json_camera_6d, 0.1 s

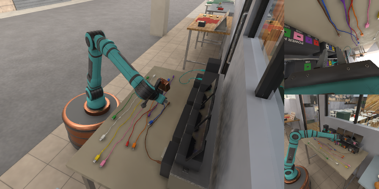R 132 35 1045, 53 26 81, -68 -44 59, 27. Camera 783, 1 -80 -60
{"arm": {"position": [0.132, 0.035, 1.045], "rotation": [-0.510, 0.859, 0.055, -0.679, -0.440, 0.588], "gripper": 0.027}}

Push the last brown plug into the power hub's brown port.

{"arm": {"position": [0.160, -0.003, 1.093], "rotation": [-0.407, 0.913, -0.015, -0.816, -0.356, 0.454], "gripper": 0.027}}
